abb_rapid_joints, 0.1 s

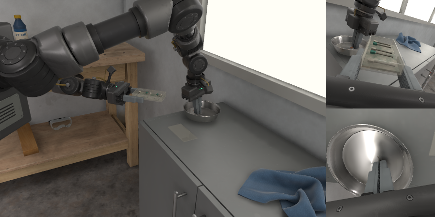R joints -53 130 16 86 -43 16 68, 540 -585 37, 16 -11 -98, -80 56 -19, 1. L joints 62 -17 -91 65 2 7 -118, 449 -392 104, 2 -100 0, -100 -2 0, 57. Torso joints 625. Camera -390 -706 503, 86 24 -45, 29 -96 3
T_ROB_R: MoveAbsJ [-52.7,130.4,16.2,86.2,-42.9,15.5,67.7], vmax, fine, tool0;
T_ROB_R: g_MoveTo 1.4;
T_ROB_L: MoveAbsJ [62.0,-17.2,-91.4,64.6,1.9,7.3,-117.5], vmax, fine, tool0;
T_ROB_L: g_MoveTo 57.5;
Set_torso [625.0];

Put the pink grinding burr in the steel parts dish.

T_ROB_R: MoveAbsJ [-53.6,130.2,16.3,86.1,-42.2,14.9,67.8], vmax, fine, tool0;
T_ROB_R: g_MoveTo 0.0;
T_ROB_L: g_MoveTo 47.5;
